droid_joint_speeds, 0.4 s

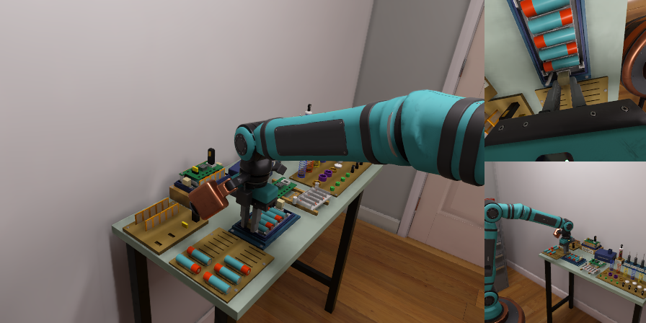R joints 11 6 108 0 66 -110, 681 -119 824, 1 0 -100, -99 -15 -1, 19. Camera 201 407 1348, 63 -64 -45, -69 -72 6

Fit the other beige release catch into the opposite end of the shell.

[0.00, 0.00, 0.00, 0.00, 0.00, 0.00, 0.47]
